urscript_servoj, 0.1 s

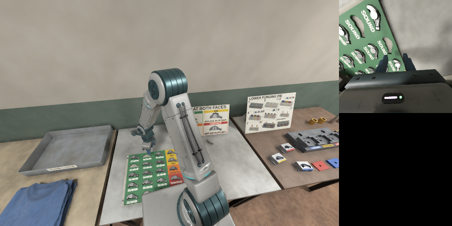R joints -12 37 12 123 -17 23 150, 436 156 69, -3 0 -100, 93 -37 -2, 42. Torso joints 570. Base. Camera 4 131 787, 71 -18 -68, -24 -97 0
servoj([-0.2093, 0.6381, 0.2119, 2.1513, -0.3051, 0.4061, 2.6192])
rq_move(157)
set_torso([0.570])
set_base([0.000, 0.000, 0.0000])

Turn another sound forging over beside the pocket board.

servoj([-0.0815, 0.6115, 0.2097, 2.2018, -0.3194, 0.3922, 2.6018])
set_base([0.000, 0.000, 0.0003])
